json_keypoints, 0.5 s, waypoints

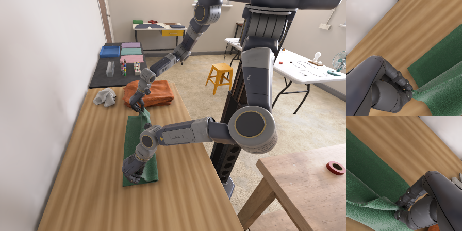R 450 -184 878, -21 -1 -98, 98 3 -21, 2, tips 15 33 125, 22 49 125, 5 51 126, -13 48 123, -28 49 109. L 483 260 888, -20 2 -98, -97 9 21, 0, tips 17 -41 123, 22 -50 126, 4 -46 125, -13 -47 122, -27 -49 109. Base. Camera 448 661 1507, -19 -76 -62, -98 22 4
{"right": {"points": [475.7, -183.5, 995.3, 439.3, -184.6, 880.4, 461.3, -183.8, 875.6], "thumb": [14.8, 32.8, 125.3], "index": [22.2, 49.4, 125.4], "middle": [5.1, 51.1, 125.9], "ring": [-13.1, 48.0, 122.7], "little": [-27.9, 48.9, 109.4]}, "left": {"points": [507.6, 257.6, 1005.4, 473.4, 261.3, 890.0, 492.9, 259.4, 885.9], "thumb": [16.6, -40.7, 123.0], "index": [21.6, -50.5, 125.7], "middle": [4.0, -46.0, 124.9], "ring": [-12.6, -47.0, 121.9], "little": [-27.1, -49.0, 109.5]}, "base": [0.0, 0.0, 0.000]}

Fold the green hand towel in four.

{"right": {"points": [509.7, -186.7, 969.7, 471.6, -187.9, 855.5, 491.0, -187.2, 850.8], "thumb": [18.2, 63.7, 113.0], "index": [19.0, 33.8, 118.8], "middle": [5.0, 42.4, 121.5], "ring": [-12.7, 46.4, 122.0], "little": [-27.8, 48.9, 109.4]}, "left": {"points": [553.2, 254.3, 972.9, 515.7, 258.2, 858.5, 535.2, 256.4, 853.8], "thumb": [17.8, -61.5, 113.7], "index": [19.1, -35.5, 119.1], "middle": [4.8, -39.7, 121.3], "ring": [-12.6, -46.9, 121.9], "little": [-27.0, -49.0, 109.5]}, "base": [0.0, -0.1, 0.000]}
